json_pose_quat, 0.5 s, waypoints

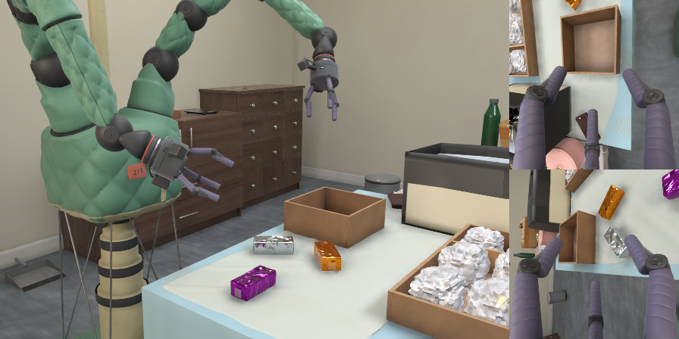R 583 -132 178, 66 61 -45, 40 -78 -48, 79. L 577 303 291, 31 -46 -83, -92 -38 -13, 73. Camera 1267 -862 440, -61 76 -23, 78 63 0
{"right": {"position": [0.583, -0.132, 0.178], "rotation": [0.319, -0.848, -0.077, -0.417], "gripper": 0.079}, "left": {"position": [0.577, 0.303, 0.291], "rotation": [0.106, 0.785, -0.547, 0.270], "gripper": 0.073}}

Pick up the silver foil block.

{"right": {"position": [0.603, -0.058, 0.095], "rotation": [0.234, -0.905, -0.059, -0.350]}, "left": {"position": [0.636, 0.240, 0.293], "rotation": [-0.044, 0.760, -0.608, 0.223]}}
